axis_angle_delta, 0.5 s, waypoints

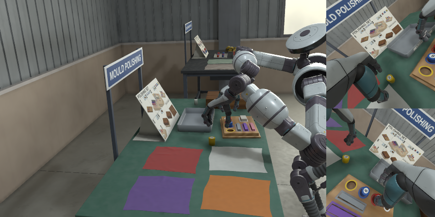R 539 328 127, 0 -1 -100, 94 33 0, 48, tips 21 24 153, 30 92 154, 6 92 154. L 529 588 133, 0 0 -100, -100 9 0, 69, tips 22 -13 153, 30 -102 155, 6 -103 154. Base. Camera 111 2077 733, 41 -85 -31, -91 -42 -6

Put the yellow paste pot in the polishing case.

right position: 3.0 -7.0 0.0; rotation: -0.15 0.08 0.99 2.1; gripper: 4.8; thumb: 0.0 0.0 0.0; index: 0.0 0.0 0.0; middle: 0.0 0.0 0.0
left position: 2.9 -1.6 -1.9; rotation: -0.02 -0.01 -1.00 3.5; gripper: 5.7; thumb: 0.0 -0.7 0.0; index: 0.0 0.7 -0.1; middle: 0.0 0.6 0.0
